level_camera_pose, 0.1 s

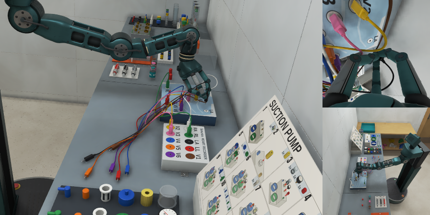R 219 597 1221, 55 75 -38, 68 -66 -32, 1, tips 0 0 148, 12 7 151, -11 6 151. Base. Camera 705, 4 48 88, 100 -9 0
R555649555555575462568434468001t500500500i500500500m500500500 B500500500

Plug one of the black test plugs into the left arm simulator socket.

R556652555558576472570435470011t500511493i476486483m524486483
